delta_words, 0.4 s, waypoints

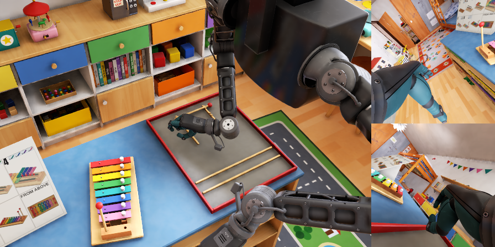R -38 1081 1030, -68 71 20, -71 -70 10, 10, tips 17 29 106, 18 65 107, 6 44 74, -10 41 65. L 75 932 443, 0 100 0, 86 0 50, 96, tips 15 12 123, 21 -106 124, 4 -106 125, -13 -107 122. Camera 1171, 1 71 71, 100 -1 0

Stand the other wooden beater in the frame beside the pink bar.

R right 46 down 15 away 95 tipnear 17 cw 18 tipright 8t500500500i500500500m500500500r500500499 L left 1
